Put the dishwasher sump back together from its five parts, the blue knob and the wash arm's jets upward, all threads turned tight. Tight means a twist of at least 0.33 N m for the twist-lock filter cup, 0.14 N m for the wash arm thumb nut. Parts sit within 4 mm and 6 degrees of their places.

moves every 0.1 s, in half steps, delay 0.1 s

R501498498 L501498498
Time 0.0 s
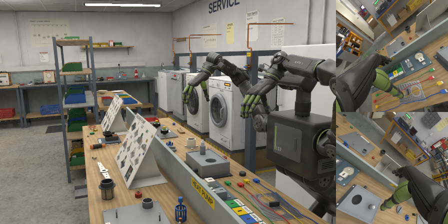C511 R533557602500600500406501465096t515488623i521606624m504606625r487607622l472604602e601536665 L585559530500600500593500536096t515512623i521394624m504394625r487393622l472396602e637525467

R501494498 L501496498
R500486497e500486500 L501486498e500488500
R501474496e500472500 L500474497e501474498
R501462496e500462500 L500462497e501462498
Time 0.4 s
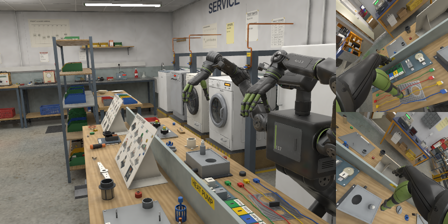C511 R533555602501600500406500465096t515488623i521606624m504606625r487607622l472604602e602535665 L585557530500600500593500536096t515512623i521394624m504394625r487393622l472396602e637524467

R500452497e500458497 L501454496e500458500
R501446498e500454497 L503446497e502456501
R503450497e501456498 L501452498e500456500
R501452498e500456500 L501454498e500458500
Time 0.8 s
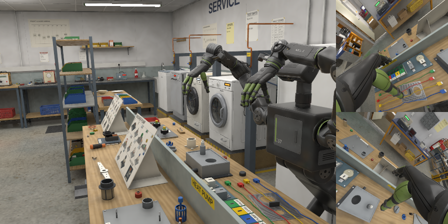C511 R533545602501600500406501465096t515488623i521606624m504606625r487607622l472604602e602526664 L585547529500600500593500536096t515512623i521394624m504394625r487393622l472396602e637515468

R500454497e500458500 L500456497e500458500
R500460497e500458500 L500458497e500458500
R501460498e500458500 L501460498e498458499
R501456498e499458502 L503460497e498458499
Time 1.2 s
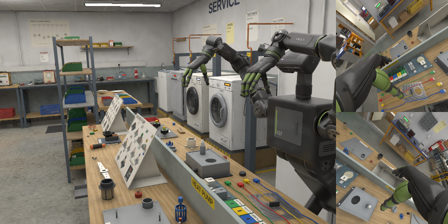C511 R533536602501600500406501465096t515488623i521606624m504606625r487607622l472604602e602516664 L585538530500600500593500536096t515512623i521394624m504394625r487393622l472396602e637506468

R503452497e500456500 L503456497e501456498
R503456497e500456500 L503456497e501456498
R503456497e500458500 L501456498e500456500
R501456498e500458500 L501456498e500458500
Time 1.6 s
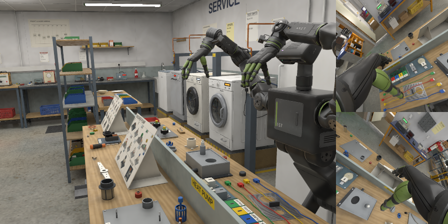C511 R533527602501600500406501465096t515488623i521606624m504606625r487607622l472604602e602507664 L585528529500600500593500536096t515512623i521394624m504394625r487393622l472396602e637496468

R501456498e500458500 L501456498e500458500
R501458498e500458500 L503458497e500458500
R503464497e499462504 L503466497e500460497
R503476497e499472504 L503476497e498468496
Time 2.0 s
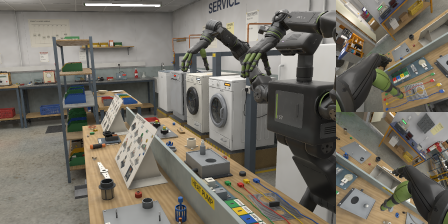C511 R533518602501600500406501465096t515488623i521606624m504606625r487607622l472604602e602498664 L585519529500600500593500536096t515512623i521394624m504394625r487393622l472396602e637487468

R503488497 Le498484499
hold
hold
hold
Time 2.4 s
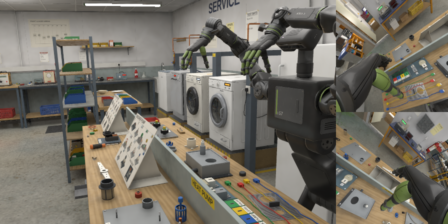C511 R533516601501600500406501465096t515488623i521606624m504606625r487607622l472604602e601494665 L585518529500600500593500536096t515512623i521394624m504394625r487393622l472396602e637483467

hold
hold
Li499500500m500505500r500501500
Li497500500m500529496r500518501l500505503
Li495500500m501554477r500547490l503533506
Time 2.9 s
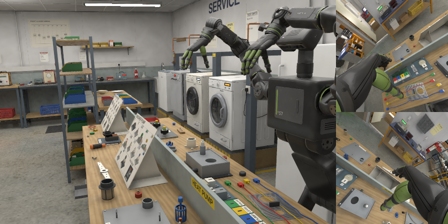C511 R533516601501600500406501465096t515488623i521606624m504606625r487607622l472604602e601494665 L585518529500600500593500536096t515512623i521394624m504395625r487393622l472396602e637483467

Li495500500m502554460r502563461l507560489
Lm502533455r503546449l507559460
Lm501511470r502521459l503532455
Lr501503482
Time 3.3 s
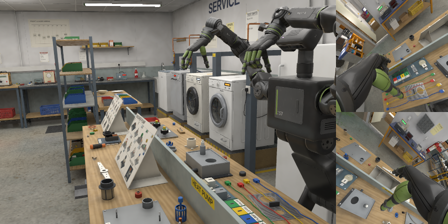C511 R533516601501600500406501465096t515488623i521606624m504606625r487607622l472604602e601494665 L585518529500600500593500536072t515512623i516395624m506454588r489457588l478455593e637483467

Ll500497489
Lr500499495l501500495
Lm500500499
B495495495
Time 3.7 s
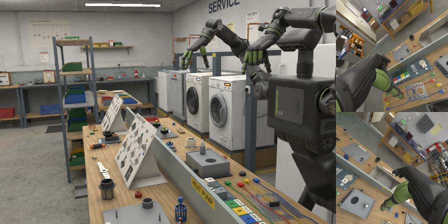C511 R533516601501600500406501465096t515488623i521606624m504606625r487607622l472604602e601494665 L585518529500600500593500536072t515512623i515395624m506456575r490460570l478460562e637483467

Lr500500499l500500499 B485487486
B474479476
B465472468
B457465462
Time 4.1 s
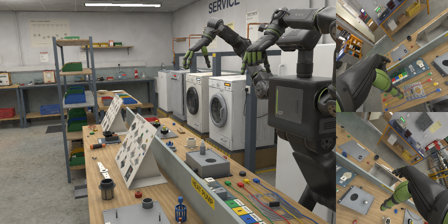C511 R537516610501600501405501469096t515488623i521606624m504606625r487607622l472604602e609494673 L586518536500600501595499532072t515512623i515395624m506456574r490460566l479461560e637483474

B452462458
B451461457
B453463458
B458466462
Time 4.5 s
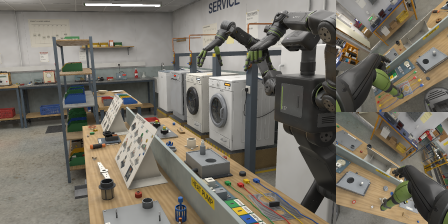C511 R559516648500600500402500480096t515488623i521606624m504606625r487607622l472604602e636494699 L599517569500600499598501520072t515512623i515395624m506456574r490460566l479461560e640483498

B464471467
B472477474
B482485483
hold
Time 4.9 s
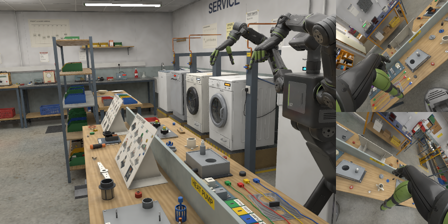C511 R579515674500600500400500490096t515488623i521606624m504606625r487607622l472604602e661493716 L611517591500600499599500510072t515512623i515395624m506456574r490460566l479461560e644483516

hold
hold
hold
hold
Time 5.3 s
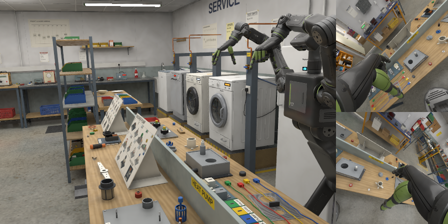C511 R580516675501600500400501492096t515488623i521606624m504606625r487607622l472604602e663493718 L611518592500600500600500509072t515512623i515395624m506456574r490460566l479461560e645484518

hold
hold
hold
hold
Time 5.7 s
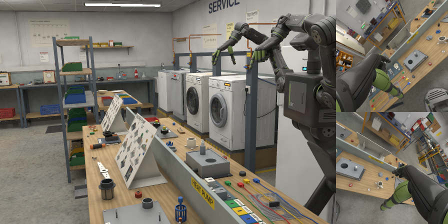C511 R581516676500600500400500492096t515488623i521606624m504606625r487607622l472604602e664494719 L611517593500600499600500509072t515512623i515395624m506456574r490460566l479461560e645483519

hold
R500498497
R503498500 L502510491500508500500t500489502i500517502
L501528480500524500500
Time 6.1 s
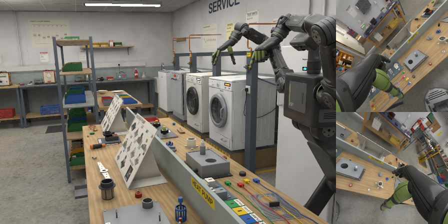C511 R580516676501600500400501491096t515488623i521606624m504606625r487607622l472604602e663494718 L611518592500600500600500509072t515512623i515395624m506456574r490460566l479461560e645483519

L496552458500542500500t500488501i500515501
L493576437500560500500t500490500i500510500
L490590424502572501500t500491500i500504500
L489596423502576501500t500490500i500504500e514632387
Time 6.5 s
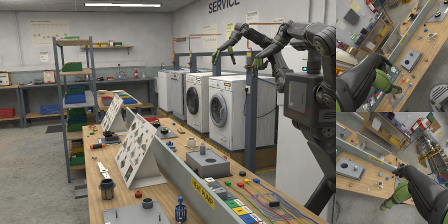C511 R581516676501600500400500492096t515488623i521606624m504606625r487607622l472604602e663494718 L610528585500600499598500480049t515498625i515413626m506456574r490460566l479461560e641495504

L492596425500576500500t500501500i500501500e532632402
L493596427499576502500t500491500i501512499m500500499r500500498l500500499e545628421
L492596428499578502500t500499500i500503500m500501500r500500499l501500500e554616435
L490598427499578502500r500500501l500500501e553596455
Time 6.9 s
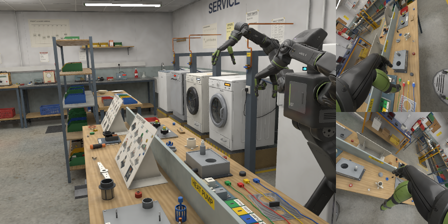C511 R580516676501600500400501492096t515488623i521606624m504606625r487607622l472604602e663494719 L607549569500600500572500431040t515492625i515419626m506456574r490460566l479461559e647524482

L490598424499578502500t499499499m500500501r500500501l500500501e544574472
L490598424499578502500e528554485
L490596427499578502500t500498500
L490598427499578502500t500499500
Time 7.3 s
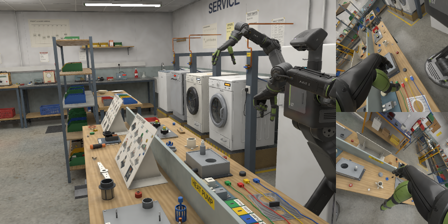C511 R581516676501600500400501492096t515488623i521606624m504606625r487607622l472604602e663494719 L604570553500600500523500403035t515488624i515420626m506456575r490460566l479461560e656541475

L490598427499580502500
L492596428499580502500
L492596428499578502500
L490596427499578502500e455524517
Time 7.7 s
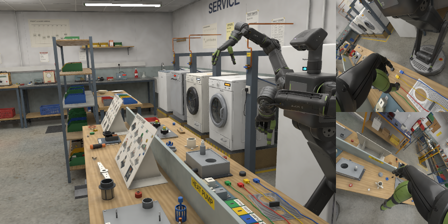C511 R580516676501600500400501492096t515488623i521606624m504606625r487607622l472604602e663494719 L601591537500600501466501406034t515487624i515420626m506456575r490460566l479461560e652548476

L492594425499580502500e452524520
L492594425499580502500e454524521
L492592428497578500500
L491588433497576500500
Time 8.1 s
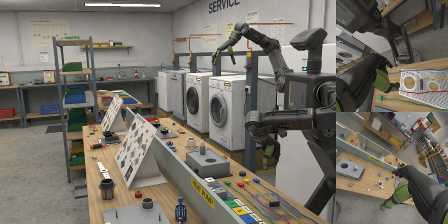C511 R580516676501600500400501492096t515488623i521606624m504606625r487607622l472604602e663494719 L599613521500600502420501440034t515487624i515420626m506456575r490460566l479461560e643554480

L492574441499566502500
L493556455497550503500
L495532472497530503500
L499512489499514502500
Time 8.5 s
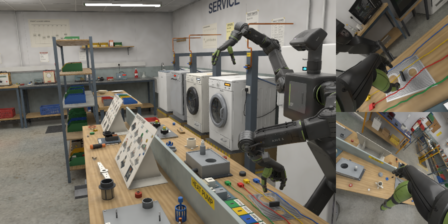C511 R580516676501600500400501492096t515488623i521606624m504606625r487607622l472604602e664494719 L597629509501600501402501483034t515487624i515420626m506456575r490460566l479461560e637559484

hold
hold
hold
hold
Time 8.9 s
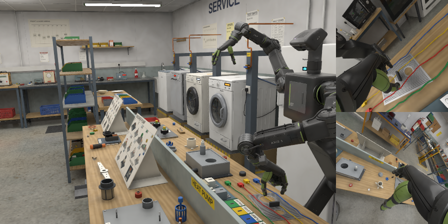C511 R581516676501600500400501492096t515488623i521606624m504606625r487607622l472604602e664494719 L596631507501600501401501489034t515487624i515420626m506456575r490460566l479461560e636560484

hold
L500496503
hold
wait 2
L507516504499498502500
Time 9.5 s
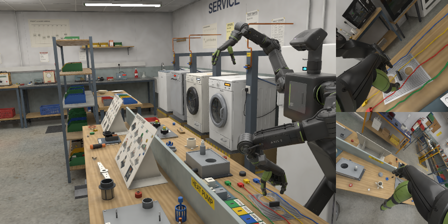C511 R580516676501600500400501492096t515488623i521606624m504606625r487607622l472604602e664494719 L596631508500600500401500489034t515487624i515420626m506456575r490460566l479461560e636560484

L512534505499496502500
L512538505
L507534504e496508505
L506530502
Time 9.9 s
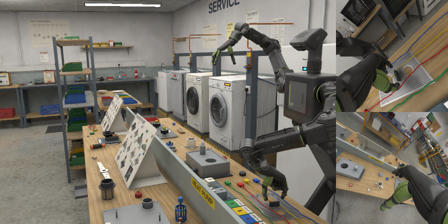C511 R581516676501600500400501492096t515488623i521606624m504606625r487607622l472604602e664494719 L598638509500600500401500487034t515487624i515420626m506456575r490460566l479461560e637562484

L503526500t500495500i500505500
hold
L502504501500502500500i500505500
Lt500496500i500506500
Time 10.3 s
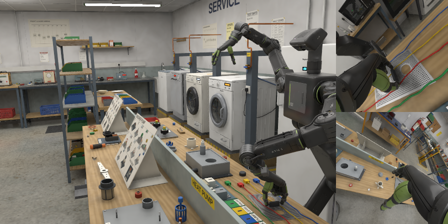C511 R580516676501600500400501492096t515488623i521606624m504606625r487607622l472604602e664494719 L598642509500600500401500487028t515483624i515424626m506456575r490460566l479461560e636564486

L503498500500498500500t500496500i500506500
L503496500500498500500t500496500i500506500
L503498500499502502500t500496500i500503500
L502498501499502502500t500496499i500505499m500500499l500500499
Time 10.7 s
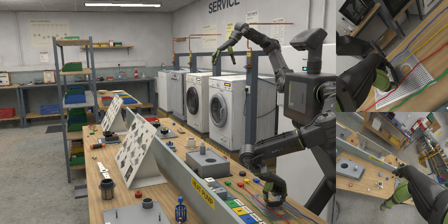C511 R581516676501600500400501492096t515488623i521606624m504606625r487607622l472604602e664494719 L598643509500600500401500487023t515481625i515428626m506456575r490460566l479461560e636564486

L502498501500498500500t501490498i501512497m500500497r500500497l501500498
Lt501483496i502518495l501500497
Lm500500497r500500497
Lt501482496i502518495m500500497r500500497l501500497
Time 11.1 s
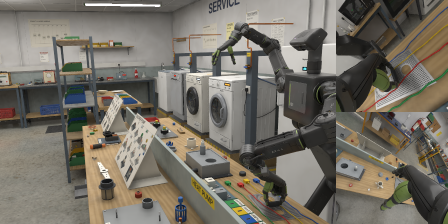C511 R580516676501600500400501492096t515488623i521606624m504606625r487607622l472604602e664494719 L598643509500600500401500486021t515479624i515430625m506456572r490460564l479461557e636564485

Lm500500497r500500497
Lm500500497r500500497l501500498
Lm500500497r500500497l500500498
hold
L503496500m500500497r500499497l500500498
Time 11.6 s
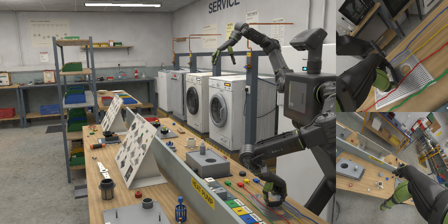C511 R580516676501600500400501492096t515488623i521606624m504606625r487607622l472604602e664494719 L598643509500600500401500487021t515479624i515430625m506456567r490460560l479461554e636564485

hold
Lm500500497l500499498
hold
Lm500499498r499499499
L503492500
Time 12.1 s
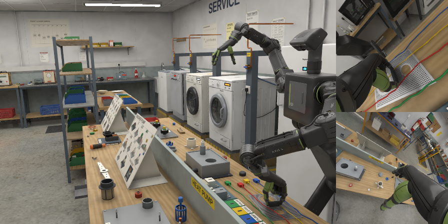C511 R581516676501600500400501492096t515488623i521606624m504606625r487607622l472604602e664494719 L598643509500600500401500487021t515479624i515430625m506456564r490459557l479460552e636564485

L503482500l500499499
L502474501r500499499
L502472501
L500476500
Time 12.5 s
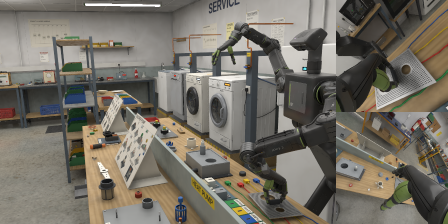C511 R580516676501600500400501492096t515488623i521606624m504606625r487607622l472604602e664494719 L598640509500600500401500487022t515479624i515430625m506455563r490458557l478459551e636563485

hold
L502496501
hold
hold
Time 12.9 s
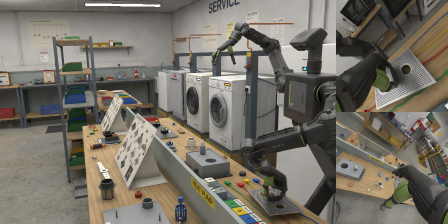C511 R581516676501600500400501492096t515488623i521606624m504606625r487607622l472604602e664494719 L598637509500600500401500487022t515479624i515430625m506455563r490458556l478459551e637562484

hold
L502470501500488500500
L502438501502474501500
L500406500502454501500
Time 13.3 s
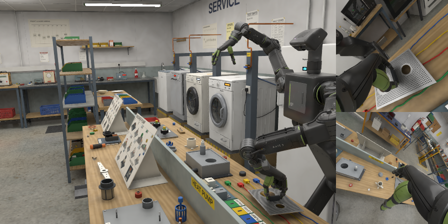C511 R580516676501600500400501492096t515488623i521606624m504606625r487607622l472604602e664494719 L598635509500600500401500483022t515479624i515430625m506455563r490458556l478459551e637561484

L502388501500436500500e539458475
L498380506500426500500e540456476
L493384515502424501500e543464479
L484400531502422501500e530474486
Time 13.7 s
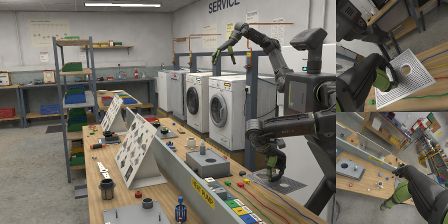C511 R581516676501600500400501492096t515488623i521606624m504606625r487607622l472604602e664494719 L598613509499600500417499444022t515479624i515430625m506455563r490458556l478459551e646553479

L473420548500422500500
L461444569500422500500
L453464585500422500500
L445482600500424500500
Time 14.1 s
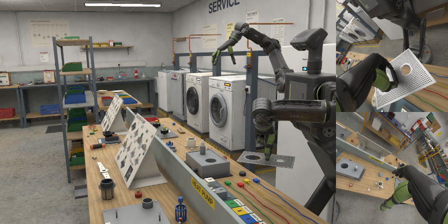C511 R581516675501600500400501492096t515488623i521606624m504606625r487607622l472604602e663494719 L593596519499600499461499408022t515479624i515430625m506455563r490458556l478459551e651549476

L441494609502424501500e472494508
L439498614500424503500e463488516
L439498614500426503500e455484520
L441500609500428503500
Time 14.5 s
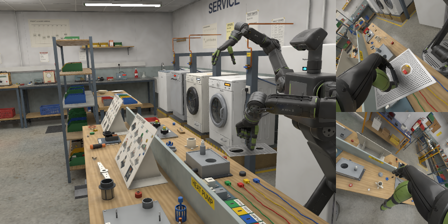C511 R580516676501600500400501492096t515488623i521606624m504606625r487607622l472604602e663494719 L580593541500600499517499401022t515479624i515430625m506455563r490458556l478459551e645547478

L443498606500430503500
L446498603500432503500
L447498599500434503500
L444500602499434502500e407490581
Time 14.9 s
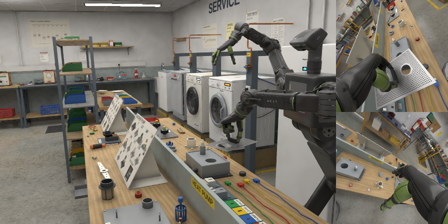C511 R580516676501600500400501492096t515488623i521606624m504606625r487607622l472604602e664494719 L568593564501600499564499423022t515479624i515430625m506455563r490458556l478459551e631543487

L440498606497430503500e399500603
L438498612497426503500e399500624
L437496614499424504500e408488645
L439502608497424503500
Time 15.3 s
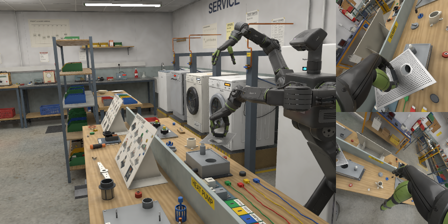C511 R580516676501600500400501492096t515488623i521606624m504606625r487607622l472604602e664494719 L556593587501600500593499464022t515479624i515430625m506455563r490458556l478459551e611541508

L444506599497426503500
L460518576497436503500
L480530540497452503500
L494530511497470503500
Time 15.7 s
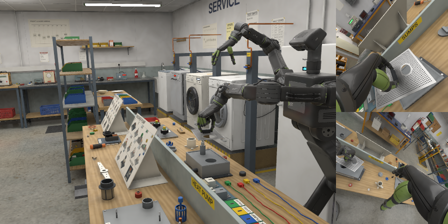C511 R580516677501600500400501492096t515488623i521606624m504606625r487607622l472604602e664494719 L545595608501600500599499516022t515479624i515430625m506455563r490458556l478459551e599541540

L500514497
hold
hold
hold
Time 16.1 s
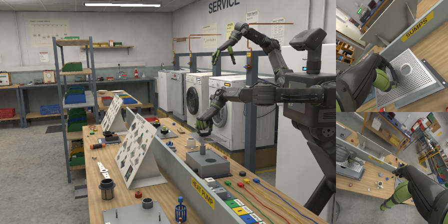C511 R581516676501600500400501491096t515488623i521606624m504606625r487607622l472604602e664494718 L544599610501600499596500529022t515479624i515430625m506455563r490458556l478459551e598544545

L506514505500498500500
L512530507500496500500e500512510
L513540506e500514510
L509540502
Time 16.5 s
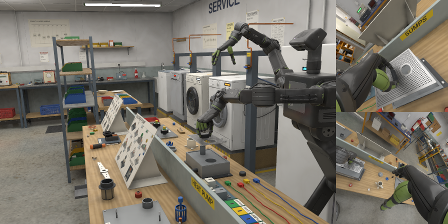C511 R580516676501600500400501492096t515488623i521606624m504606625r487607622l472604602e664494719 L545603611501600499595500530022t515479624i515430625m506455563r490458556l478459551e598545547

L506540499
L501530498
L501516498
hold
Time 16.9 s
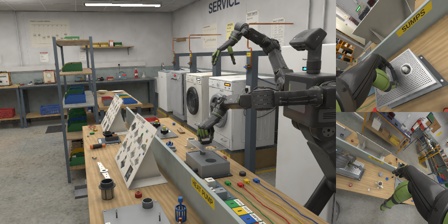C511 R580516676501600500400501492096t515488623i521606624m504606625r487607622l472604602e664494719 L545611611501600499595500530022t515479624i515430625m506455563r490458556l478459551e598550548

L504498498
hold
L503498497
L503504497503500500500
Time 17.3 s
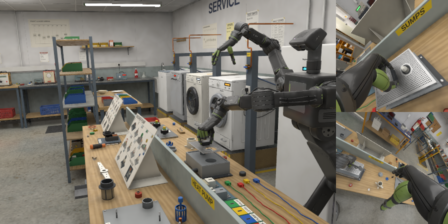C511 R580516676501600500400501492096t515488623i521606624m504606625r487607622l472604602e664494719 L545612611501600499595500530022t515479624i515430625m506455563r490458556l478459551e598550548

L504514495
L504518495503500500500
L503514497
L501506498
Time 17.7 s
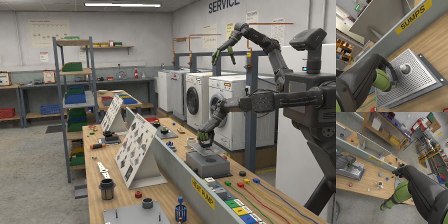C511 R580516676501600500400501492096t515488623i521606624m504606625r487607622l472604602e664494719 L546615611501600501595499530022t515479624i515430625m506455563r490458556l478459551e598552547

hold
hold
hold
hold
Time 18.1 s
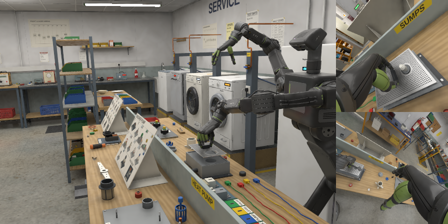C511 R580516676501600500400501492096t515488623i521606624m504606625r487607622l472604602e664494719 L545616611501600501595499530022t515479624i515430625m506455563r490458556l478459551e598553547

L503496497
L504496495
hold
L503498497
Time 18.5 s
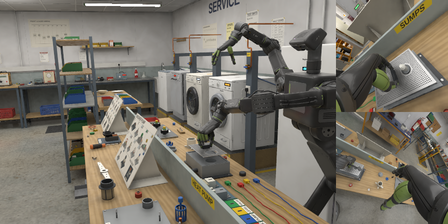C511 R580516676501600500400501492096t515488623i521606624m504606625r487607622l472604602e664494719 L546616611501600501595499530022t515479624i515430625m506455563r490458556l478459551e598553547

hold
hold
L503512497
L504530498
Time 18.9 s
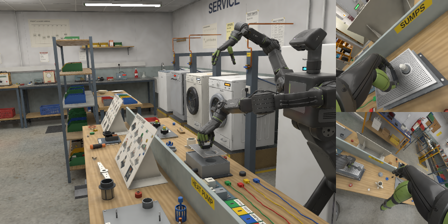C511 R580516676501600500400501492096t515488623i521606624m504606625r487607622l472604602e664494719 L546616611501600501595499530022t515479624i515430625m506455563r490458556l478459551e598553547

L504540498
L501536498
L501530498
L503520500e501510508
